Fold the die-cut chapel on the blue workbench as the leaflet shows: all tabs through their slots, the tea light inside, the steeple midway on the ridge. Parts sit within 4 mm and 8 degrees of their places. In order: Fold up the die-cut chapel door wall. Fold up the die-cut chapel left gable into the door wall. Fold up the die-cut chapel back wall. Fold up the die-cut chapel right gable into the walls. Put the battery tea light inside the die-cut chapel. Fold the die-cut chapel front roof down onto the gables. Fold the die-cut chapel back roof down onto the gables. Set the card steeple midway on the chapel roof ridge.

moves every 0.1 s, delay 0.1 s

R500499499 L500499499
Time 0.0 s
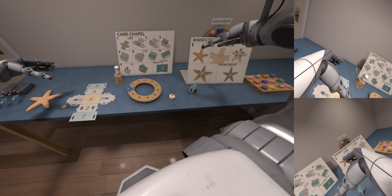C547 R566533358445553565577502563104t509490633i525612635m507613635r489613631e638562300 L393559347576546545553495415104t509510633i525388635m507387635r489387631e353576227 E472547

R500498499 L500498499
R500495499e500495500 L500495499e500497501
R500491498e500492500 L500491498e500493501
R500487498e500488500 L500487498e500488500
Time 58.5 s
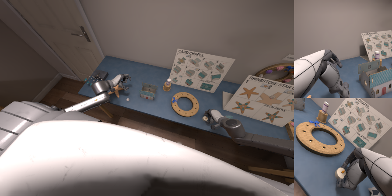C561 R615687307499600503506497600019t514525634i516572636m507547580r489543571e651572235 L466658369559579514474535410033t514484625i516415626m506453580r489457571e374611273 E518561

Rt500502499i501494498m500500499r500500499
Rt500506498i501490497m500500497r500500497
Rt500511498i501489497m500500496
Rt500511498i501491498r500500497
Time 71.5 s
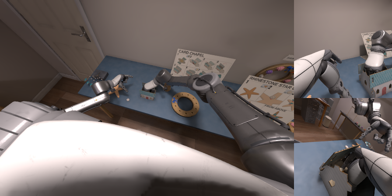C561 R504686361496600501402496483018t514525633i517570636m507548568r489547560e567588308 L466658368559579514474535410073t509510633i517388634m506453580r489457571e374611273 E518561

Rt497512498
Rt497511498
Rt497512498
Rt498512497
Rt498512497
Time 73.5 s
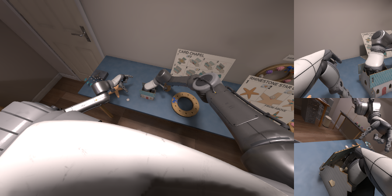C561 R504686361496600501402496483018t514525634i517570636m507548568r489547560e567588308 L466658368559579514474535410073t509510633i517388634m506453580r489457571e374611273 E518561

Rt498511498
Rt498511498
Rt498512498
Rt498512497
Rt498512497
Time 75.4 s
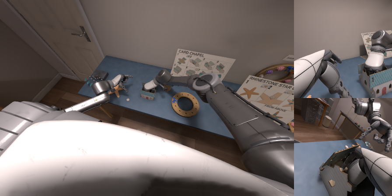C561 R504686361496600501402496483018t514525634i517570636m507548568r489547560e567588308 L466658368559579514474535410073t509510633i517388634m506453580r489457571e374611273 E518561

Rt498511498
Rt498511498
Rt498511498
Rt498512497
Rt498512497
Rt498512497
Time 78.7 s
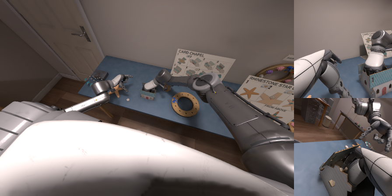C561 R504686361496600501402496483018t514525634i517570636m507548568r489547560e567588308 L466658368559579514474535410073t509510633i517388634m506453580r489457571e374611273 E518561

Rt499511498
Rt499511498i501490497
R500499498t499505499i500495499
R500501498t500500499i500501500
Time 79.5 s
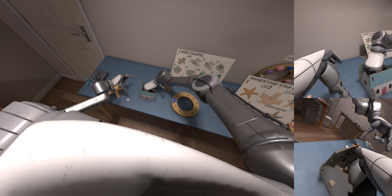C561 R504686361496600501402496483021t514523633i516572636m507548568r489547560e567588308 L466658368559579512474533409073t509510633i517388634m506453580r489457571e374610276 E518561

R501481499t499495500i500506500m500500501r500499501 L523510505469501499500
R501475499t499494500i500510500m500499506r500498505 L522512505467501500500
R501465499t499496501i500508500r500497507 L521511504467501500500
R501456498t500499501m500500506r500498507 L521511503468501500500
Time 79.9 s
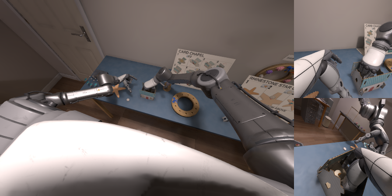C561 R504677361496600501402497483030t513518633i516580636m507548571r489545563e573577312 L476664369561576477474492404073t509510633i517388634m506453580r489457571e376593305 E518561

R503452496499501500500t500502501m500500506r500499506 L521508501475501501500e526464559
R507453493499502500500m500500506 L523505497484501501500
R519462486498506501500t500502500e529462501 L525503494491501501500
R534474476496511501500r500500501e543470493 L526502491
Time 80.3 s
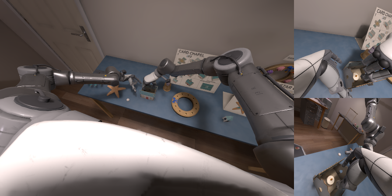C561 R505658359497600501401497485030t513519635i516582636m507547579r489543570e584558314 L486667367561564453472461412073t509510633i517388634m506453580r489457571e385585321 E518561

R546485468495515501500 L520501493
R551491464494517500500 L510500496
R553494463494517500500
R553495462494517501500
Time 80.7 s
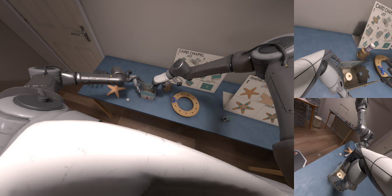C561 R525651346496600496400496509029t513520634i516582636m507548580r489543571e608548305 L492668366560563452472460413073t509510633i517388634m506453580r489457571e387588322 E518561

R553495463494517501500
R554495466494517501500
R557497469494518501500 L501499498
R560499473494518502500
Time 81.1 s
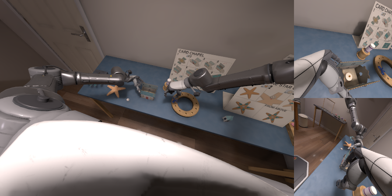C561 R548649331492599489406496535029t513520634i516582636m507548580r489543571e630544287 L491668366560563452472460413073t509510633i517388634m506453580r489457571e387588322 E518561

R561500477495518503500
R562500478495518503500
R561500478495518503500
R561500479495518503500
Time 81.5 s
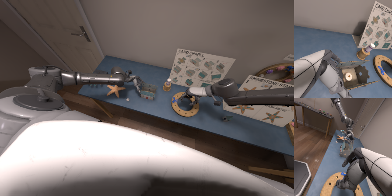C561 R574649321484598485420496560029t513520634i516582636m507548580r489543571e646544262 L491668366560564452472460413073t509510633i517388634m506453580r489457571e386588322 E518561

R561500478495518503500
R561500479495518503500
R561502480496518503500
R561505482496518503500
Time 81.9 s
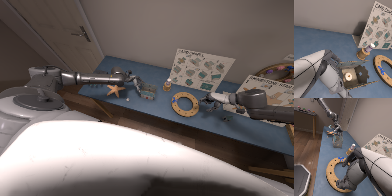C561 R600649312475595484440497580029t513520634i516582636m507548580r489543571e653543241 L491668366560564452472460413073t509510633i517388634m506453580r489457571e386588323 E518561

R561511485497517504500
R560517491498517504500
R559522494498517504500
R559524496498516504500
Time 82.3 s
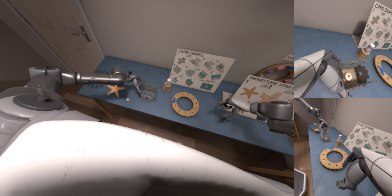C561 R627655307465593488463498593029t513520634i516582636m507548580r489543571e654548231 L491668366560564452472460413073t509510633i517388634m506453580r489457571e386588323 E518561

R559525496498516504500
R558525496499517503500
R558525496499517503500
R557525495498516503500
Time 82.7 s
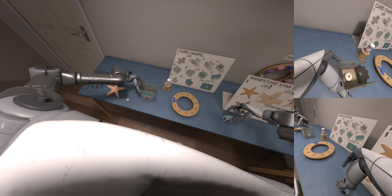C561 R653666305456590495487499599029t513520634i516582636m507548580r489543571e653561231 L491668366560564452472460413073t509510633i517388634m506453580r489457571e386588323 E518561

R542518497499512502500
R517508500
R501502501500502499500
hold
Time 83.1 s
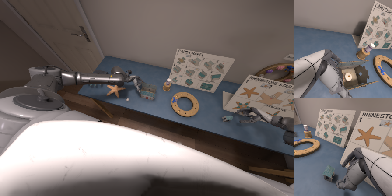C561 R667672304452588500500500600029t513520634i516582636m507548580r489543571e651569233 L491668366560564452472460413073t509510633i517388634m506453580r489457571e386588323 E518561

hold
hold
hold
R498500501 L499500500
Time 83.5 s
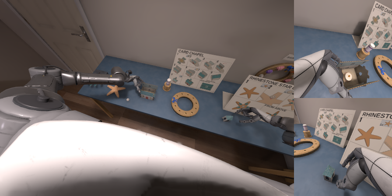C561 R667672304453588500501500600029t513520634i516582636m507548580r489543571e651568233 L491668366560564452472460413073t509510633i517388634m506453580r489457571e386588323 E518561

R497500501
hold
hold
hold
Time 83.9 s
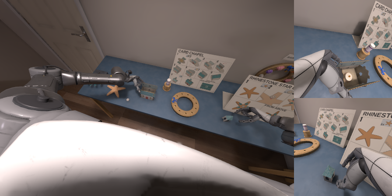C561 R666672305453588500501500600029t513520634i516582636m507548580r489543571e651569234 L491668367560564452472460413073t509510633i517388634m506453580r489457571e386588323 E518561

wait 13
L501501499497499501500t501496501i500506502
L502501500494499502500t501492501i499510501
L502501502495500502500t502490501i500512501
L501500503497500501500t500501500i500511500
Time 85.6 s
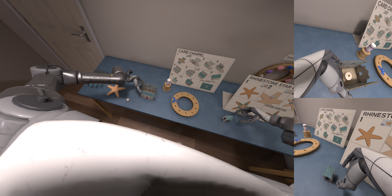C561 R667672305453588500501500600029t513520634i516582636m507548580r489543571e651569234 L492668367560562449474455415063t510504634i516396636m506453580r489457571e389587325 E518561

L500500503498500501500t499500500i500501500
L499501503498500501500t500492501i500504501m501500498r500500498
L500501503t500484502i500510502m501500496r500500497
L500501503t500484501i500513501r500500497
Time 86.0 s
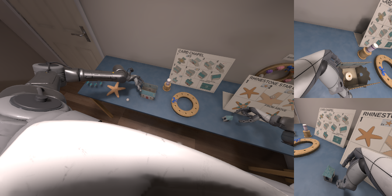C561 R666672305453588500501500600029t513520634i516582636m507548580r489543571e651569234 L492669368559561447475452416057t510500635i516402636m507453579r489457570e390587327 E518561

L500502502501500499500t500487500i501513500m500500496r500500497
L500502502502500499500t499491500m500500497r500500497
L500501501t499491499i501509499m500500497r500500497
L499501500502500500500t498489498i500511498m500500497r500500497
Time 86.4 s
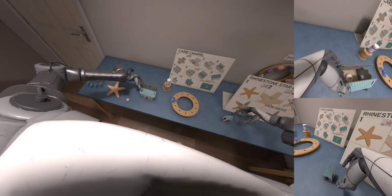C561 R666672305453588500501500600029t513520634i516582636m507548580r489543571e651569233 L493670370559561448474453416040t512489635i517413637m507453574r489457566e391588327 E518561

Lt499487498i500513498m500500497r500499497
L499500499501500499500t499485497i501515497m500500497r500499497
Lt499484497i501516497m500500497r500499497
Lt499484497i501516497m500499498r500499498
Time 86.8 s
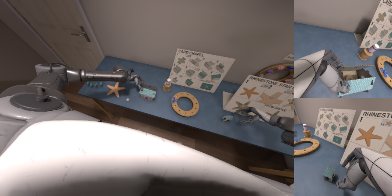C561 R666672305453588500501500600029t513520634i516582636m507548580r489543571e651569234 L493670370560562449474455415033t513485634i517417635m507453570r489456563e391588327 E518561

Lt499484498m500499498
Lt498484498i501516497m500499499r500498499
Lt498484498m500499499
Lt498484498
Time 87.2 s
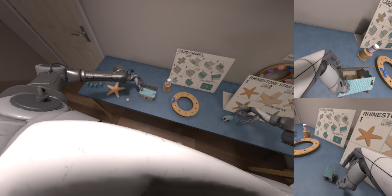C561 R666672305453588500501500600029t513520634i516582636m507548580r489543571e651569234 L493670370560562449474455415033t513485634i516418635m507452568r489454561e391588327 E518561

Lt498483498
Lt498483498i502516498
L499499499501500500500t498488498i502512498
L499497499502500500500t499496500i500504500
L499495499504500499500t500501500i499500500
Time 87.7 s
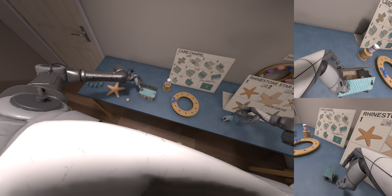C561 R666672305453588500501500600029t513520634i516582636m507548580r489543571e651569233 L493670370559562449474456414034t513485634i517418635m507451568r489453560e390588326 E518561

L499494499509500497500i499499500
L499494498515500495500t500501500
L499493497517500494500t500502500i500497500m500501502r500501502
L499493497518500494500i500495500m500501506r500502505
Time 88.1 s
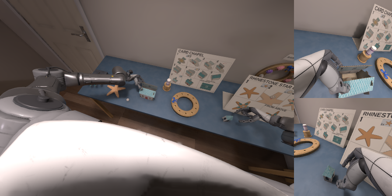C561 R666672305453588500501500600029t513520634i516582636m507548580r489543571e651569233 L493668370562567460472471409036t513486634i516417635m507452568r489453560e386594318 E518561

L499493497518500494500m500502508r500503507
L499494497518499493500i500497500m500501508r500502507
L499494497517499493500m500500506r500501505
L498495496515500495500r500500503
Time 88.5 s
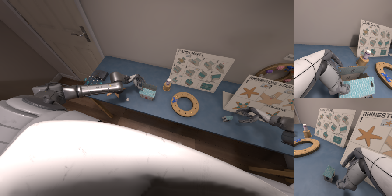C561 R666672305453588500501500600029t513520634i516582636m507548580r489543571e651569234 L493665370568570478470498405038t512487634i516412635m507454577r489457568e384607303 E518561

L498498497509500497500m500499502r500500502
hold
hold
hold
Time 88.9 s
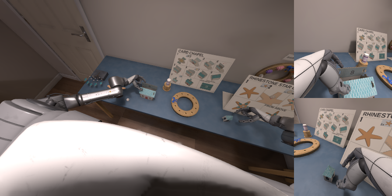C561 R667672305453588500501500600029t513520634i516582636m507548580r489543571e651569234 L493664370570570485470510405039t512488634i516411635m507453580r489457571e384611298 E518561

L498499497506502497500i500502500
L497499494511504496500t500497500i500505500
L497499494508503497500
L497500495503501498500i500505500
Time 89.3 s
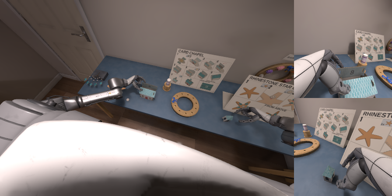C561 R667672305453588500501500600029t513520634i516582636m507548580r489543571e651569234 L492664369572568489468520408036t513486634i516415635m507453580r489457571e384613295 E518561

L498501496500500499500t500498500i500505500
L498501497498500500500i500505500
L498501498497500501500t500498500i500505500
L498501497497500501500t500497500i501500500
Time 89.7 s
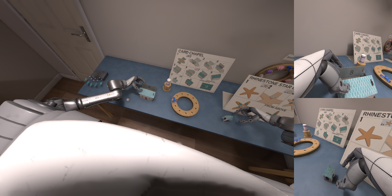C561 R667672305453588500501500600029t513520634i516582636m507548580r489543571e651569234 L492664368573568489467519407032t513484634i516420635m507453580r489457571e383612294 E518561

L498501497496501502500t501496500i500499500
L498501498493501502500t501496500
L498501498491500503500i500505500
L499501499490500504500t500492499i501512498m500500498r500500498
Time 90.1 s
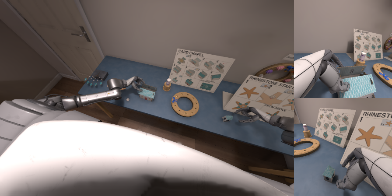C561 R667672305453588500501500600029t513520634i516582636m507548580r489543571e651569234 L491665367571569482466511406028t514480634i516419636m507453580r489457571e382608299 E518561

L499502499489500504500t501487498i502517497m500500496r500500497
L499503499488500504500t500486497r500500497
L499503500487500505500t501484497i501512498m500500497r500500497e503471533
L499503501487501505500t500489498i500507499m500500497r500500497
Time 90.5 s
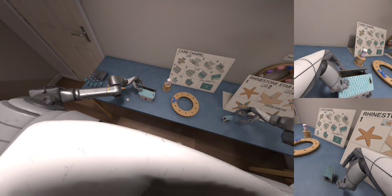C561 R667672305453588500501500600029t513520634i516582636m507548580r489543571e651569234 L491667366567569471467492406014t515472633i518431634m507453576r489457568e382598310 E518561

L499503502489501504500t499491498i500508498m500500497r500500497
L499504501492500504500t499499500i500502500m500500497r500500497
L498504499494500503500t499501500i499499500m500500497r500499498
L498504499495500502500t499500500m500500499
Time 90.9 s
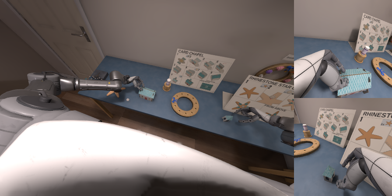C561 R666673305453588500501500600029t513520634i516582636m507548580r489543571e651569234 L491668367563567461467477408010t515471633i518435634m507453572r489456564e384590320 E518561

L498505498497500502500t499499500m500500501r500499501
Lt499499500
Lt499498500m500500502
Lt499498500r500500501
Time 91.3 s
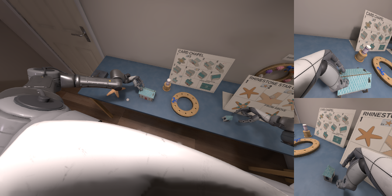C561 R666673305453588500501500600029t513520634i516582636m507548580r489543571e651569234 L491668367562567459468474409012t515472633i518434633m507453573r489455565e384589321 E518561

R497499499t500499500i500501500 L498503497t499499500i499498501
R488505499t500497500i500503500 L498499498t499502500i499494502m500500502r500501502
R479512499 L498494498t498510500i498485502r500501504
R476515499 L496486499501500500500t498514500i499480501m499499504r500501506
R478515499 L492479499504500500500t498512500i499484500
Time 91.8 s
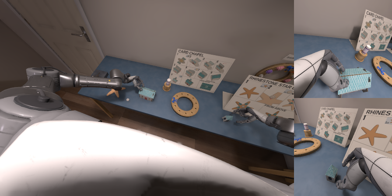C561 R661677305453588500501500600033t513517634i516585636m507548580r489543571e651570232 L491666366562567459468473409023t514477634i517424635m507453575r489456568e383587320 E518561

R482511499 L483481499512500500500m500500505
R487508499 L473486499520499500500m500501503
R493503499500500500500 L465491499526498500500
L462495500530497501500
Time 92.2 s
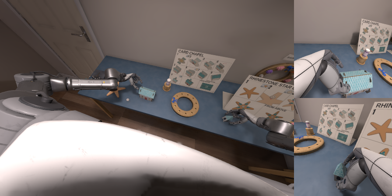C561 R654682305453588500501500600033t513517634i516585636m507548580r489543571e650573232 L482659367561575475469494405038t513487634i516412635m507453580r489457572e373593304 E518561

L460498500531497501500
L462499499529497501500
L475501499519498500500
L490502499
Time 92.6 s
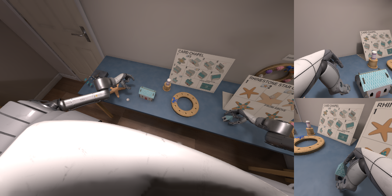C561 R655681305453588500501500600033t513517634i516585636m507548580r489543571e651573232 L467658369560580510472532410038t512487634i516412635m507453580r489457572e372607278 E518561

hold
hold
R499499499t501503500i500498500
Rt501506500i500495500
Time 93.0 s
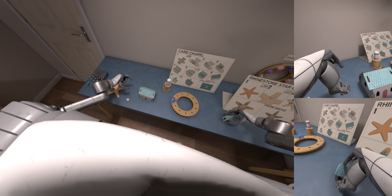C561 R654682305453588500501500600033t513517634i516585636m507548580r489543571e650573232 L465658370560579512472535411038t512487634i516412635m507453580r489457572e372608277 E518561

Rt502509500i500491500
Rt502510500i500490500
Rt502511500i500489500
Rt501503500i500497500
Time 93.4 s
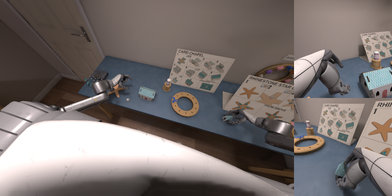C561 R655682305453588500501500600018t515527634i516575636m507548580r489543571e651573232 L466658370560579512472535411038t512487634i516412635m507453580r489457572e372609277 E518561

Rt500503499i500494499r500500499
Rt500507497i501491497m500500497r500500497
Rt501510497i502488497
Rt501511497i502490497m500500496r500500497
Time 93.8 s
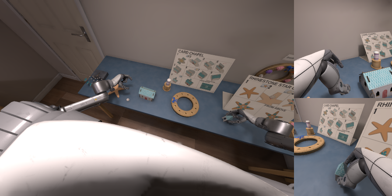C561 R654682305453588500501500600015t515528634i517572635m507548577r489543569e651573232 L466658370560579512472535411038t512487634i516412635m507453580r489457572e372609277 E518561

Rt501512497i501489497m500500497r500500497
Rt501512498m500500497r500500497
Rt501512498m500500497r500500497
Rt501512498m500500497r500501497
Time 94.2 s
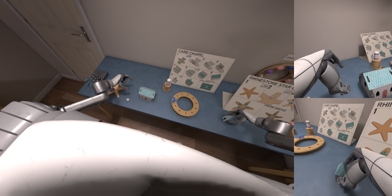C561 R654682305453588500501500600015t515529634i516572635m507548574r489544565e650573232 L466658370560579512472535411038t512487634i516412635m507453580r489457572e372609277 E518561

Rt501512497m500500497r500501497
Rt501512497m500500497r500501497
R500498498t501512497m500500497r500501498
Rt501511497m500501497
